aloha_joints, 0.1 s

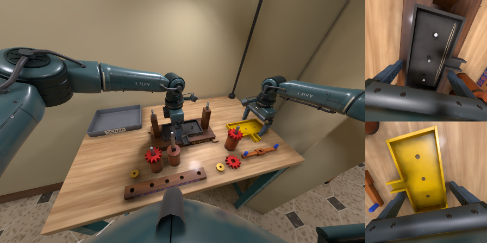R joints 93 55 -104 78 -85 80 -78, 525 -376 26, -1 1 -100, 98 18 0, 110. L joints 104 7 -115 76 -70 72 -17, 500 0 53, -1 0 -100, -98 -18 0, 110. Torso joints 264. Base. Head -4 42. Camera 113 -6 439, 74 -5 -67, -7 -100 0
[1.818, 0.115, -2.001, 1.320, -1.213, 1.264, -0.297, 1.00, 1.632, 0.955, -1.811, 1.353, -1.487, 1.395, -1.369, 1.00, 0.264, 0.000, 0.000, 0.000, -0.066, 0.729]

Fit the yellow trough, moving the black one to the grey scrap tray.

[1.819, 0.107, -2.028, 1.320, -1.202, 1.237, -0.299, 1.00, 1.617, 0.953, -1.814, 1.351, -1.492, 1.378, -1.369, 1.00, 0.263, 0.000, 0.000, 0.000, -0.066, 0.729]
